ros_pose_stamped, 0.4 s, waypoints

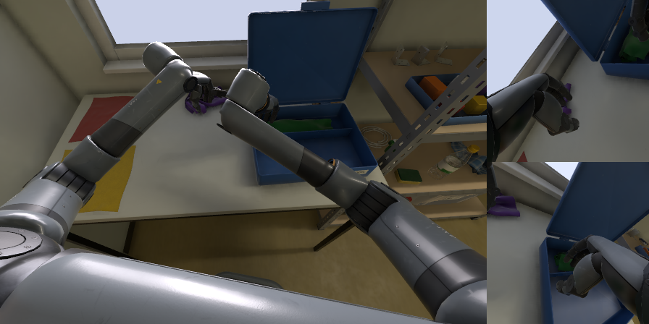R 592 46 922, 0 0 -100, 94 -34 0, 41, tips 17 18 124, 26 75 125, 6 76 124, -15 75 121. L 653 245 920, 0 3 -100, -95 31 1, 41, tips 17 -18 124, 26 -75 125, 6 -75 125, -15 -76 121. Base. Head 10 56. Camera 120 13 1396, 55 10 -83, 17 -99 0
right_pose: {position: {x: 0.5921, y: 0.0458, z: 0.9223}, orientation: {x: -0.820, y: -0.572, z: 0.000, w: 0.001}}
right_gripper: {position: 0.0411}
right_thumb: {thumb_x: 0.0169, thumb_y: 0.0179, thumb_z: 0.1236}
right_index: {index_x: 0.0261, index_y: 0.0753, index_z: 0.1247}
right_middle: {middle_x: 0.0056, middle_y: 0.0757, middle_z: 0.1245}
right_ring: {ring_x: -0.0151, ring_y: 0.0755, ring_z: 0.1211}
left_pose: {position: {x: 0.6528, y: 0.2455, z: 0.9196}, orientation: {x: -0.589, y: 0.808, z: 0.015, w: 0.009}}
left_gripper: {position: 0.0405}
left_thumb: {thumb_x: 0.0170, thumb_y: -0.0183, thumb_z: 0.1236}
left_index: {index_x: 0.0261, index_y: -0.0752, index_z: 0.1248}
left_middle: {middle_x: 0.0056, middle_y: -0.0754, middle_z: 0.1248}
left_ring: {ring_x: -0.0152, ring_y: -0.0758, ring_z: 0.1211}
base: {forward: 0.0000, left: 0.0000, turn_left: 0.000}
head: {pan: 0.173, tilt: 0.978}

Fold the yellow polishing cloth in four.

right_pose: {position: {x: 0.5795, y: 0.0901, z: 0.9169}, orientation: {x: -0.851, y: -0.526, z: 0.003, w: 0.007}}
right_gripper: {position: 0.0409}
right_thumb: {thumb_x: 0.0170, thumb_y: 0.0184, thumb_z: 0.1235}
right_index: {index_x: 0.0260, index_y: 0.0750, index_z: 0.1247}
right_middle: {middle_x: 0.0056, middle_y: 0.0760, middle_z: 0.1244}
right_ring: {ring_x: -0.0152, ring_y: 0.0753, ring_z: 0.1211}
left_pose: {position: {x: 0.6708, y: 0.2809, z: 0.9164}, orientation: {x: -0.552, y: 0.833, z: 0.020, w: 0.008}}
left_gripper: {position: 0.0404}
left_thumb: {thumb_x: 0.0171, thumb_y: -0.0182, thumb_z: 0.1236}
left_index: {index_x: 0.0261, index_y: -0.0753, index_z: 0.1247}
left_middle: {middle_x: 0.0056, middle_y: -0.0755, middle_z: 0.1248}
left_ring: {ring_x: -0.0152, ring_y: -0.0762, ring_z: 0.1211}
base: {forward: 0.0001, left: 0.0000, turn_left: 0.000}
